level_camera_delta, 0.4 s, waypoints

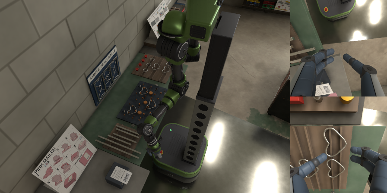R 193 1352 1572, 0 100 -1, 95 0 -32, 53, tips 0 -36 133, 12 35 134, -12 35 134. L 9 1291 609, 0 100 0, 71 0 -70, 22, tips 0 20 146, 12 -19 147, -12 -19 147. Base. Camera 2211, -3 76 65, 100 4 0

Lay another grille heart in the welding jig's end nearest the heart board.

R506517510501512499499t500500500i500500500m500500500 L500500500500500500501t500500500i500500500m500500500 B500500500
